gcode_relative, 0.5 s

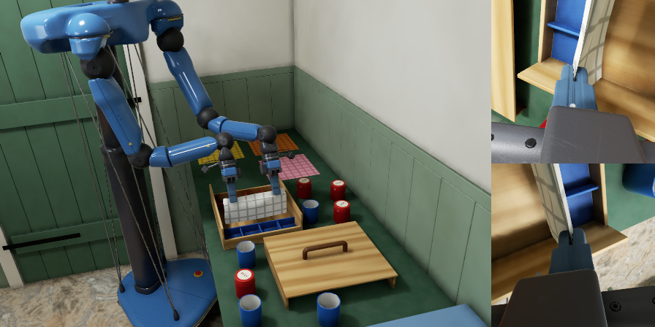R 480 -86 146, 25 -34 -91, 55 -72 42, 2. L 615 18 146, 26 -34 -91, -55 72 -42, 2. Base. Camera 1163 -1266 955, -42 80 -44, 90 43 -8

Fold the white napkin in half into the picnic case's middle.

T1 G91 G1 X-7.1 Y10.6 Z-34.3 A0.0 B0.0 C0.0 S4.7
T2 G91 G1 X-6.9 Y10.4 Z-33.9 A0.0 B0.0 C0.0 S4.2
